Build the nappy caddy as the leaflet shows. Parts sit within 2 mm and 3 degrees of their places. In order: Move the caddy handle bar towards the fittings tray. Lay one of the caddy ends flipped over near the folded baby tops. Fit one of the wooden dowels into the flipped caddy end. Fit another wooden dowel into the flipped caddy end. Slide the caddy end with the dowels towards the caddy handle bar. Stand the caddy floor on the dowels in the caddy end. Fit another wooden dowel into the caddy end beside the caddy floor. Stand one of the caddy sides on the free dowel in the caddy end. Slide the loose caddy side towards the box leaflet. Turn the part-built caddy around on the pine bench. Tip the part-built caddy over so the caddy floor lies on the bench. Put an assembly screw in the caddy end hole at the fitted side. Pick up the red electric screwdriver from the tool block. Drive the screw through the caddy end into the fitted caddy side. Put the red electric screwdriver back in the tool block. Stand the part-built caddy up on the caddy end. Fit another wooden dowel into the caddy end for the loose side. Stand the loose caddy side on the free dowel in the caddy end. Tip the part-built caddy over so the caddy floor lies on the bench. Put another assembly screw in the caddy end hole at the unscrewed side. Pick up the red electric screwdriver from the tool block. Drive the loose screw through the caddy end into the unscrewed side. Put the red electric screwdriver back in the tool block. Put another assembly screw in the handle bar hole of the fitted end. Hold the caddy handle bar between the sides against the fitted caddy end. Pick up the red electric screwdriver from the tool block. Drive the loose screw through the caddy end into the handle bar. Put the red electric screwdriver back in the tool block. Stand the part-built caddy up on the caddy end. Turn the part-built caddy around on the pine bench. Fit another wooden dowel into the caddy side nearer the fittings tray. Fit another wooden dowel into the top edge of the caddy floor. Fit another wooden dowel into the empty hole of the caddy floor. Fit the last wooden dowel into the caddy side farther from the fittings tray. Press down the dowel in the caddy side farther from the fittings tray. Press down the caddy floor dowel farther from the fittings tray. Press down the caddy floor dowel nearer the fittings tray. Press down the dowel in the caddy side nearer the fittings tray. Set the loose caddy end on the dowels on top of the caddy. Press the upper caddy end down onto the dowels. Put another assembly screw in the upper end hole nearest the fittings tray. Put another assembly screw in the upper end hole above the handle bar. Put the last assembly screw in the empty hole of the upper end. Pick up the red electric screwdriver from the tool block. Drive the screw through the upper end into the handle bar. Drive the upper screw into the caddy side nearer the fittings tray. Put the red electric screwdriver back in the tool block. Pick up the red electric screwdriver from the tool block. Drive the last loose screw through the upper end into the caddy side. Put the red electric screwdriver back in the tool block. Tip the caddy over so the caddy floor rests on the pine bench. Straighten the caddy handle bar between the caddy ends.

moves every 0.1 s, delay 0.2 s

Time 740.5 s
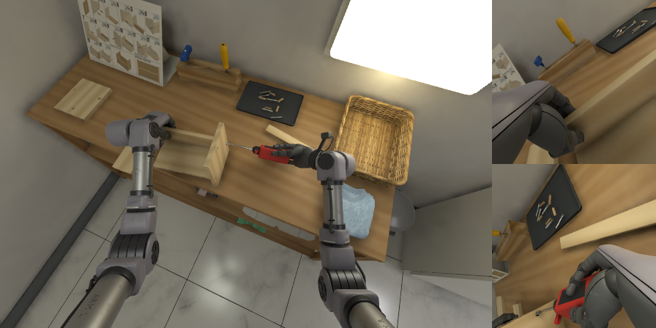C566 R523667336402510517518580558021t501525622i521548618m505575625r486578622l467570609e553649230 L426673357505599510473511404009t515463623i522440625m505440626r488439621l470444609e430638252 E500566

R497498501504500499500r503492499l508498500
R497498500505499499500r503492499l508498500
R497498500506499499500r503492499l508498500
R497498500506500499500r503492499l508498500
R497499500505500499500i500499499r503491499l509498500
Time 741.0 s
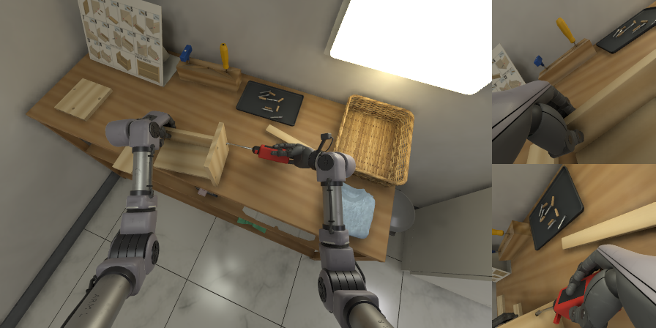C566 R523667336402510517519576562021t502526622i521548619m505576625r486578622l467570609e553649229 L426673357505599510473511404009t515463623i522440625m505440626r488439621l470444609e430638252 E500566

R497499500504500499500r503491499l509498500
Ri500498499r503491498l509499500
Rr503491498l509499500
Rr503491498l509499500
Rr503492499l509499500
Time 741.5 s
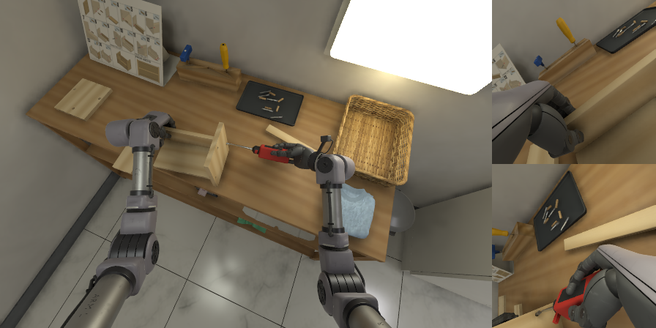C566 R522667335402510518520574564021t503526622i521549619m505577625r486578622l467569609e552650228 L426673357505599510473511404009t515463623i522440625m505440626r488439621l470444609e430638252 E500566

Rr503492499l509498500
Rr503492499l509498500
R497499500505499499500r503492498l509498500
R497498500508499498500r503492498l509499500
R496498499510499498500t504539482r503492498l509499500 Li498522490r500503500
R496499499509500498500r503492499l509499500
Ri500496498r503492499l509499500
R496500500504499498500r503492499l509499500 Lr500504499
Rr503492499l510499500
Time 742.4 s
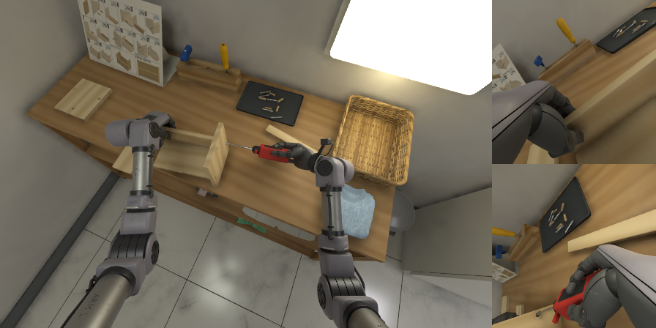C566 R522666335402510520521568570021t505527622i521551619m505578625r486578622l467569609e552650226 L426673357505599510473511404009t515463623i522440625m505440626r488439621l470444609e430638251 E500566

Rr503492499l510499499
Rr503492499l510499499
Rr503492498l510499500
R497499500504498498500r503492498l509500500
R496499499507498498500r503492498l509500500
R496499499509498497500r503492499l509499500
R496500498510499496500r503492499l509499500
R496499499510499496500m500473490r503493499l509500500
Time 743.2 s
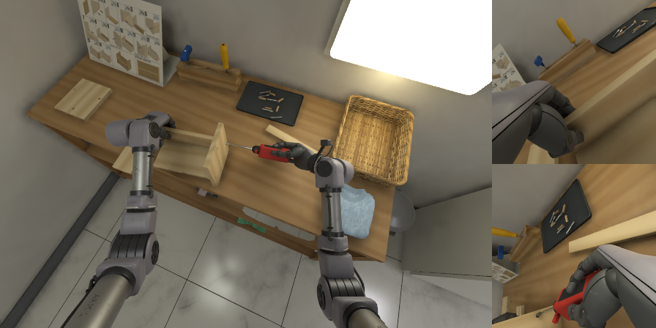C566 R522666335402510520521566572022t505528622i521551619m505578626r486578622l467569609e552651225 L426673357505599510473511404009t515463623i522440625m505440626r488439621l470444609e430639251 E500566

Rt502537483r503492499l509500500
Rr503492499l509500500
Rr503492499l509500500
Rr503492498l509500500
Rr503492498l509500500
Rr503492498l509500500
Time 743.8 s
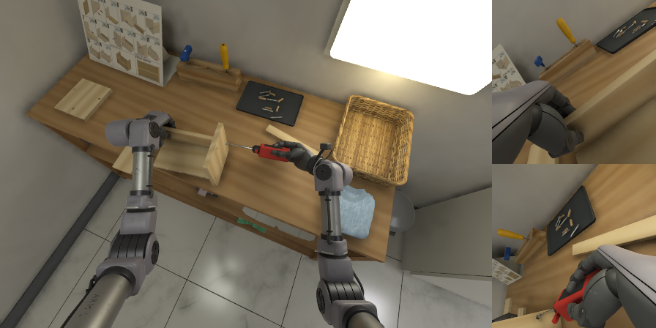C566 R522666335403510521523561576022t507529622i521552620m505579626r486578622l468568609e551651223 L426673357505599510473511404009t515463623i522440625m505440626r488439621l470444609e430639251 E500566

R496501499505497497500r503493499l509500500
R496501498507497496500r503493499l509500500
R496500498509498496500r503493499l509500500 Lr500505498
R496500498511498495500r503492499l509500500
R496501498510498495500r503493499l509500500
Rr503493499l509500500
Rr503492498l509500500
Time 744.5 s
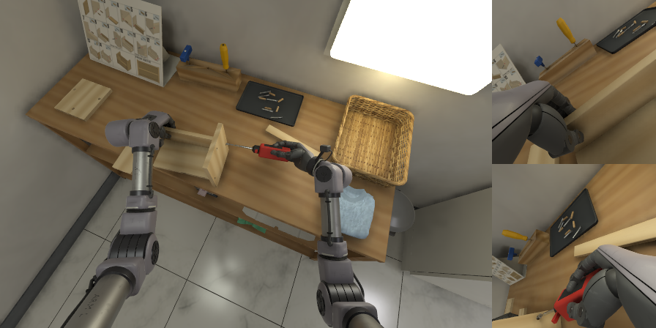C566 R522665335403510522524555580022t508530622i521554620m505580626r486578622l468568609e551651222 L426673357505599510473511404009t515464623i522440625m505440626r488439621l470444609e430639251 E500566

R496501498505497496500r503492498l509500500
Rr503492499l509500500
Ri499492496r503493499l509499500
Rr503493499l509499500
R497501500502499498500r503492499l509499500 L501500500500500499500
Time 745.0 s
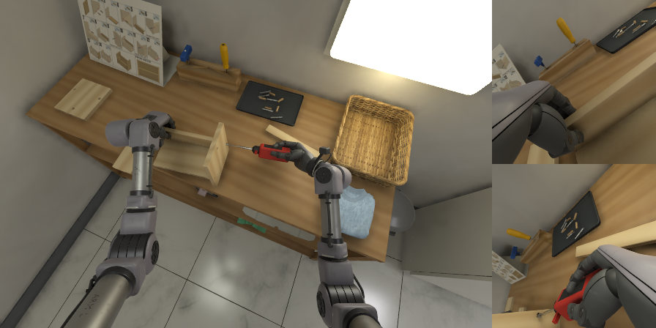C566 R522666335403511521524552582022t506529622i521552620m505579626r486578622l467569609e551651222 L426673357505599510473511404009t515464623i522440625m505440626r488440621l470444609e430638251 E500566

R497501500498499499500r503492499l509499500 L501500500503500499500
R497501501495499500500r503492499l509499500 L501501500506500498500
R498501501493500501500r503492499l509499500 L502501499507500498500
R498501502493500501500i500494497r503492499l508499500 L501501499507500498500
R498501502492500501500i500496498m500473491r503492498l508499500 L501501499507500498500
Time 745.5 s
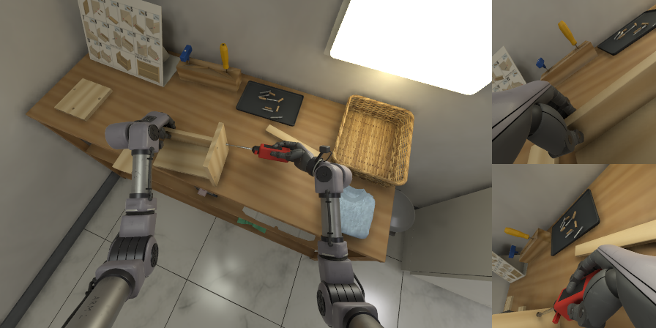C566 R522666335403511520523557579021t505528622i521550619m505578626r486578622l467569609e552651223 L426673357506599516473517405008t515464623i522440625m505440626r488439621l470444609e429640248 E500566

R498501502492500501500r503492498l508498500 L501501500507500498500
R498501502491500501500i500498499r503492498l508498500 L502501500508499497500i498522491m500515493r500505498
R498501502491500501500r503492499l508498500 L502501500508499497500
R498501501490500502500t507541482i500501501m501477491r503493499l509498499 L501501499508500498500t510456470i498523490m500516492
R498502501491500502500m501478492r503493499l509497500 L501500500507500498500t510458471i498525488r500508497
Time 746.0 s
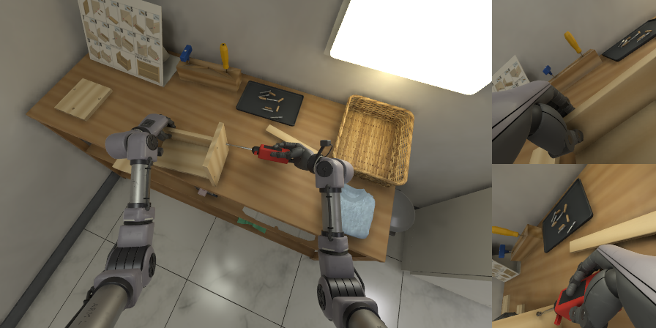C566 R522666335402510518520569570021t499524622i521546617m505575625r486577622l467571609e552650227 L426674357510595528474530408008t514462622i522438626m505438627r488437622l470444609e427643243 E500566

Rr503493499l509497500
Rt511542483r503493499l509497500
Rm500480493r503493499l509496500
Rr503493499l509496500 Lt510459473m500518491r500509497
Rr503493499l509496500
Rr503493499l509496500
R498500500497500500500r503493499l509496500 L502499500502500499500
R498500500494500501500r503493499l509496500 L502500500505499499500
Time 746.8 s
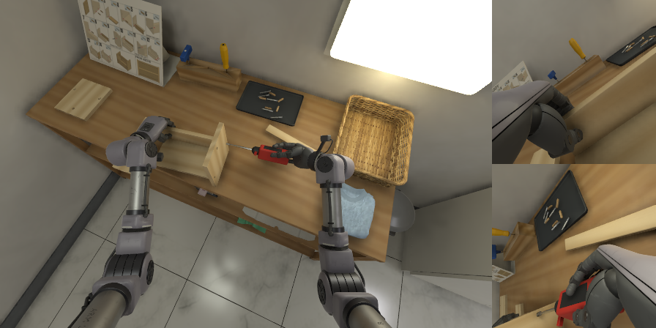C566 R522667336402509518519574564021t495524621i521547618m505573624r486578622l467572609e552650228 L426674357511593534474536410008t515461622i522437626m505438627r488435622l470444609e426644241 E500566

R498501500492500501500r502493499l509496500 L502500500507499498500
R499501501491500501500r502493499l508496500 L502500500507499498500
R499501501492500502500r502493499l508496500 L502500500507500498500m500519490r500510496
Rr502493499l508496500 L502499501
R498501500497499500500r502493499l508496500
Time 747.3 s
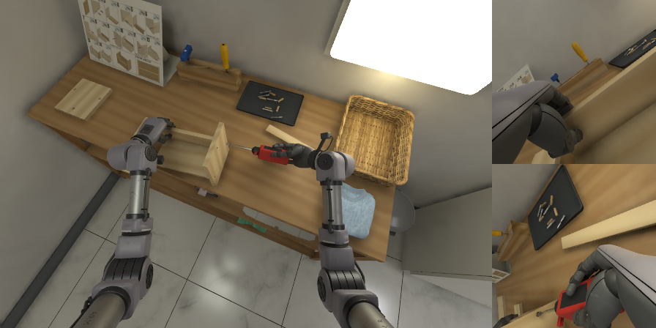C566 R522667336402509518518580557022t495523621i521547618m505573624r486578622l467572609e553649230 L426674357513591541475543413009t515461622i522437626m505438627r488435622l470444609e425646238 E500566

R498500500r502493499l508496500
Rr502493499l508496500 L502499501502499499500
R499500500498500500500r502493499l508496500
Rt513542484r502493499l508496500 Lt510460474
Rr502493499l508496500
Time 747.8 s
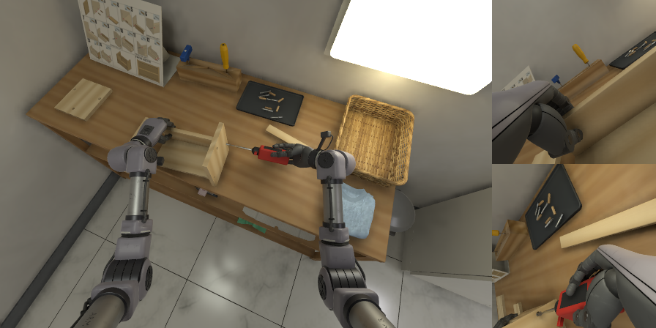C566 R522667336402509517517581556022t495523621i521547618m505573624r486578622l467572609e553649231 L426674357513590541475543413008t515461622i522437626m505438627r488435622l470444609e425646238 E500566

R498500500495500501500r502493499l508496500
R498500500493500501500r502493499l508496500
R499500501492500501500t513542484r502493499l507496500 L502499501501499499500
R499501501493500501500t514542484r502493499l507496500
Rr502493499l507496500 L502499501501500499500
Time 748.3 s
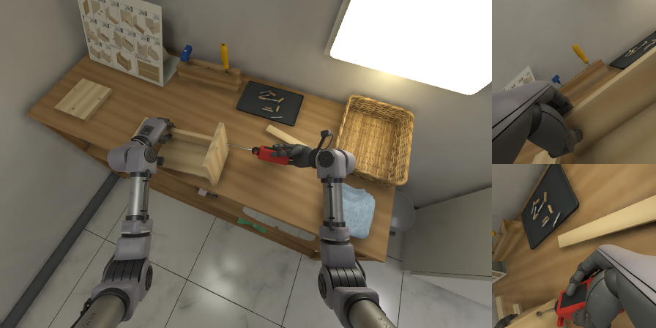C566 R522667336402509517516584552022t495523621i521547618m505573624r486578622l467572609e553648232 L426674357513590541475543413009t515461622i522437626m505438627r488435622l470444609e425646238 E500566

Rr502493499l507496500 L502499501
R498500500r502493499l507496500
Rr502493499l507496500 Lt509461475r500511496
Rr502493499l507496500
Rt514543483m500479492r502493499l507496500
R498500500497500501500r502493499l507496500
R498500500495500501500r502493499l507496500
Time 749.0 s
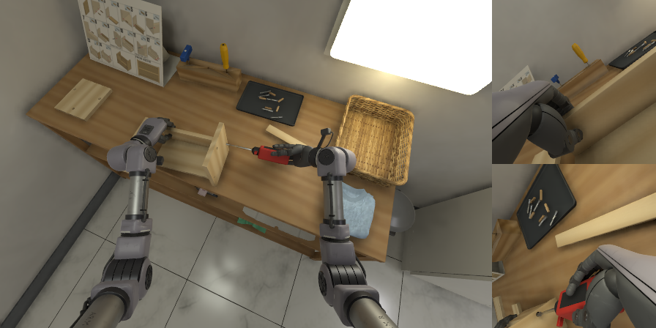C566 R522667336402509517516586549022t496523621i521547618m505573624r486577622l467572609e553648233 L426674357513591540475542413008t515461622i522437626m505438627r488435622l470444609e425645238 E500566

R499500501494500501500t515543483r502493499l507496500
R499501501493500502500r502493499l507496500
R499501501493500502500r502493499l507496500
Rr502493499l507497500
Rr502493499l507497500
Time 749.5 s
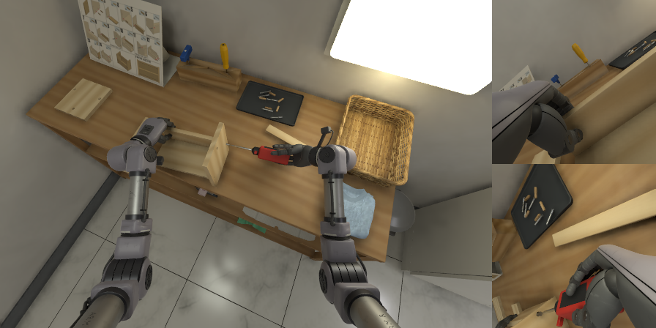C566 R522668336402507517514589543022t496523621i521547618m505573624r486577622l467572609e554647235 L426674357513591540475543413008t515461622i522437626m505438627r488435622l470444609e425645238 E500566

R498500500r502493499l507497500 Lt510461476m500520489r500511495
Rt515543483r502493499l507497500
Rr502493499l506497500
Rr502493499l506497500
R498500500497500501500r502493499l506497500
R498500500495500501500r502493499l506497500 L502499501502499499500
R498500501493500501500r502493499l506497500
R498500501493500502500t515543483r502493499l506497500 L502499501503499499500
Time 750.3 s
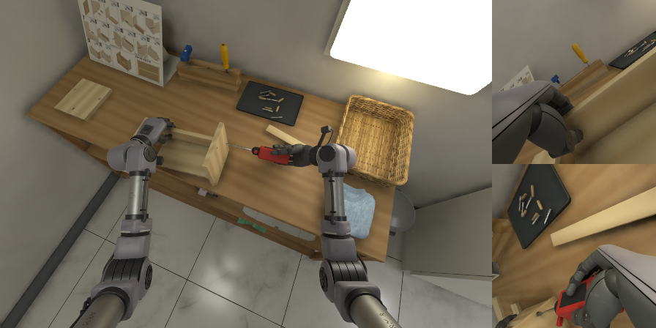C566 R522668336402507517513590541022t497523621i521547618m505573624r486577622l467572609e554647235 L426674357513591540474543413009t515461622i522437626m505438627r488436622l470444609e425645238 E500566

R498500501493500502500r502493499l506497500
Rr502493499l506497500
Rr502493499l506497500 Lt509461477i498526489
Rr502493499l506497500
Rr502493499l506497500
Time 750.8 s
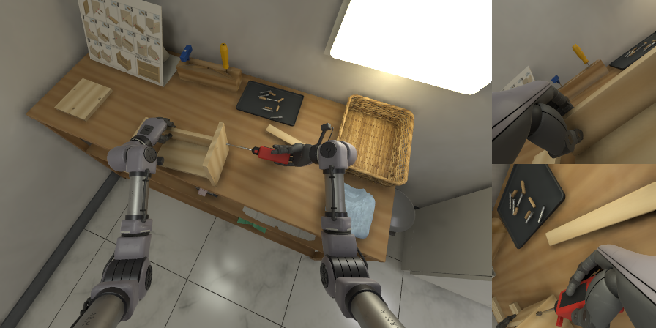C566 R522668336402507516512593534022t497523622i521547618m505573624r486577622l467571609e554646237 L426674358514590541475543414009t515461622i522437626m505438627r488435622l470444609e425645238 E500566

Rt515543483r502493499l506497500
Rr502493499l506497500
R498500500497500501500r502493499l506497500
R498500500495500501500r502493499l506497500 L502499501501499500500
R498500501494500502500r502493499l506497500
R498500501493500502500r502493499l506497500 L502499501500499499500
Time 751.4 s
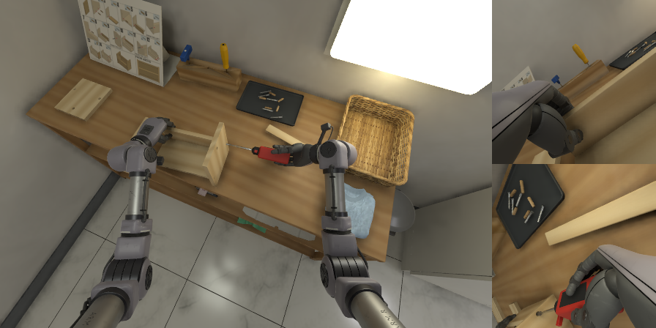C566 R522668336402507516511594532022t498524622i521547618m505573624r486577622l467571609e554646238 L426674358513590541475543413009t515461622i522437626m505438627r488436622l470444609e425645238 E500566

R498501500493500502500r502493499l506497500
Rr502493499l506497500
Rr502493499l506497500
Rr502493499l506498500
R498499501r502493499l506498500
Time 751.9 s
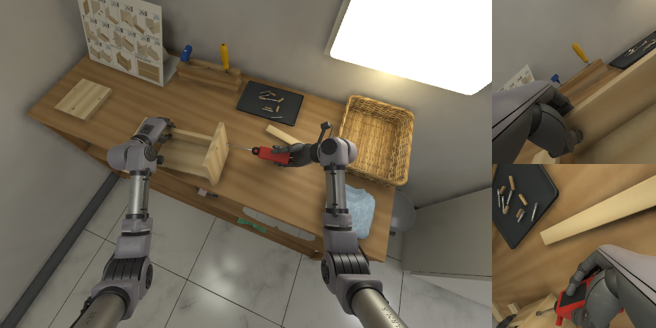C566 R523668336401506516510596526022t498524622i521547618m505574624r486577622l467571609e555645239 L426674358513591540475542413009t515461622i522438626m505438627r488436622l470444609e425645238 E500566

Rr502493499l506498500
Rr502493499l506497500
R498500500497500501500r502493499l506497500
R498500500495500501500r502493499l506497500 L502500500502500500500t510462478m500520489
R498500500493500502500r502493499l506498500 L502500501503500500500
R498500500493500502500r502493499l506498500 L502500500503499499500
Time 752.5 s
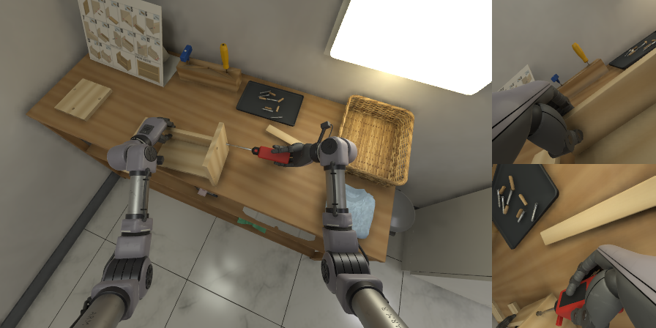C566 R523668337401505516509596525022t498524622i521547618m505574624r486578622l467571609e555645240 L426674358513591540475542413009t515461622i522438626m505438627r488436622l470444609e425645238 E500566

R498500500493500502500r502493499l506497500 L502500500503499498500
R498500501r502493499l506497500
Rr502493499l506497500
Rr502493499l506498500
Rr502493499l506498500
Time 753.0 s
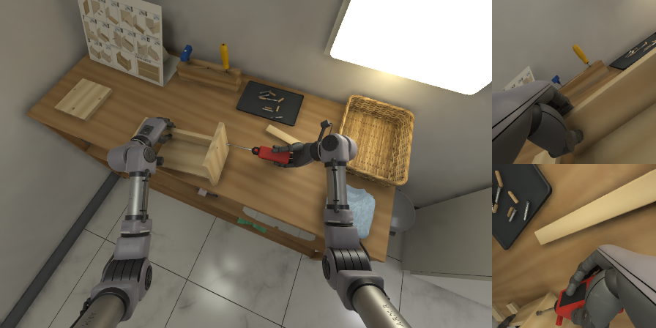C566 R523669337401505515507598518022t498524622i521547618m505574624r486578622l467571609e555644242 L426674358514590541475544414009t515462622i522438626m505438627r488436622l470444609e425645238 E500566

Rr502493499l506498500
Rr502493499l506497500
Rr502493499l506497500 L502499501501499500500
R498500500495500501500r502493499l506498500 L502499501499499500500
R498500500493500502500r502493499l506498500 L502499501497499501500
R498500501492500502500r502493499l506498500 L502499501496499501500
R498501500492500502500r502493499l506498500 L502499501495499501500
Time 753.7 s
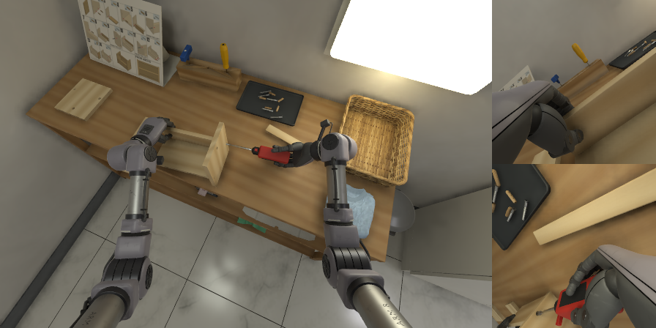C566 R523669337401504515506599514022t498524622i521547618m505574624r486578622l467571609e556643243 L426674357513591539474541412009t515462622i522438626m505438627r488436622l470444609e426645239 E500566

R498501500492500502500r502493499l506497500 L502499501494499501500
R498500500492500502500r502493499l506497500 L502499501495500501500
Rr502493499l506497500
Rr502493499l506498500
Rr502493499l506498500
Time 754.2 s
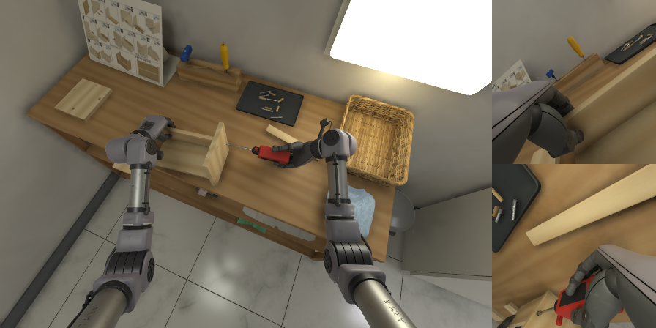C566 R523669337401503515504600505022t498524622i521547618m505574624r486578622l467571609e556642245 L426674358510595530473532409009t516462623i522439626m505439627r488437621l470444609e427644242 E500566

Rt513542483r502493499l506498500
Rr502493499l506498500
Rr502493499l506498500
Rr502493499l506498500
Rr502493499l507498500 L502500500502499499500
Rr502493499l507497500 L502500500504499498500
Rr502493499l507497500 L502500499506499498500t508461478m500520489
Rr502493499l507497500 L502500500505499499500
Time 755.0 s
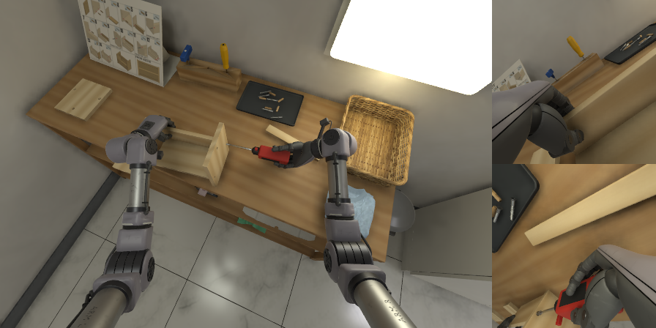C566 R523669337401504515504600504022t498524622i521547618m505574624r486578622l467571609e556642245 L426674358511594532473533410009t516462623i522439626m505439627r488437621l470444609e426644241 E500566

Rr502493499l507498500 L502500500504499499500
Rr502493499l507498500
Rr502493499l507497500
Rr502493499l507497500
Rr502493499l507497500
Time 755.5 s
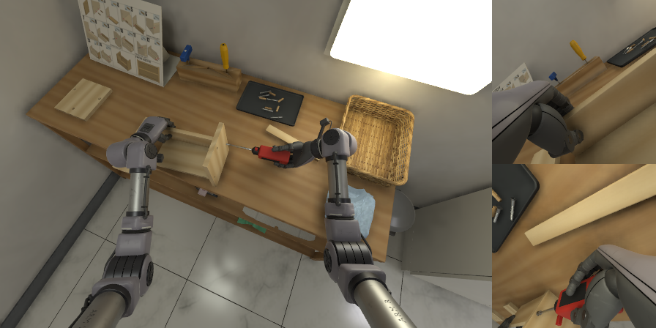C566 R523669337401503515504600504022t498524622i521547618m505574624r486577622l467571609e556642245 L426674357512593536474538411009t515462623i522438626m505439627r488437621l470444609e426645240 E500566

Rr502493499l507497500
R497500500r502493499l507497500
R496500501r502493499l507497500
R495500501r502493499l507497500
Rr502493499l507497500
R494499500r502493499l507497500
Rr502493499l507497500
R494499501r502493499l507497500
Rt512542483r502494499l507497500
Rr502494499l507497500
Rr502494499l507497500
R494499500t513542483r502494499l507497500
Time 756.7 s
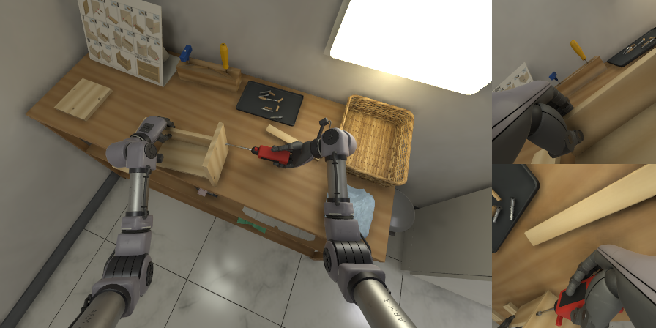C566 R522669337401503515504600504022t498524622i521547618m505574624r486577621l467571609e556641245 L426674357512593536474538411009t515462623i522438626m505439627r488437621l470444609e426645240 E500566

Rr502494500l507497500
Rr502494500l507497500 Lt509462479m500521488
R494499501r502494500l507497500
Rr502493499l507497500
R494499501r502493499l507497500
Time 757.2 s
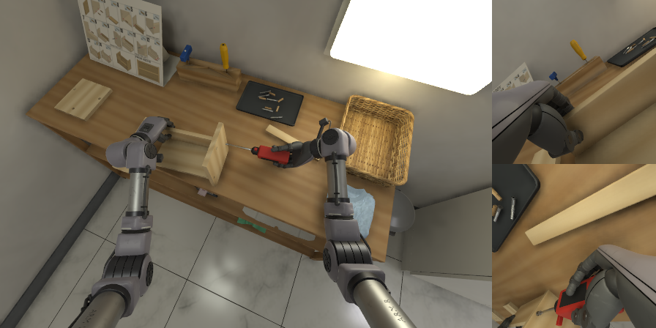C566 R522669337401503515504600505022t497524622i521547618m505574624r486578622l467572609e556641245 L426674357512593536474538411009t515462623i522438626m505439627r488437621l470444609e426645240 E500566

Rr502493499l507497500
Rt515542484r502493499l507497500
Rr502493499l507497500
Rr502493499l507497500
Rr502493499l507497500
